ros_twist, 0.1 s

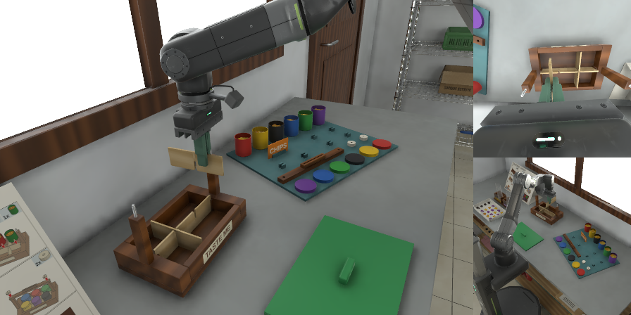R 694 223 195, -1 0 -100, -13 99 0, 3. Base. Camera 292 687 526, 50 -72 -48, -84 -54 -5

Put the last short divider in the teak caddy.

twist: {linear: {x: 0.004, y: 0.063, z: -0.231}, angular: {x: -0.03, y: 0.02, z: -0.10}}
gripper: {position: 0.000}
cmd_vel: {linear: {x: 0.000, y: 0.000}, angular: {z: 0.00}}
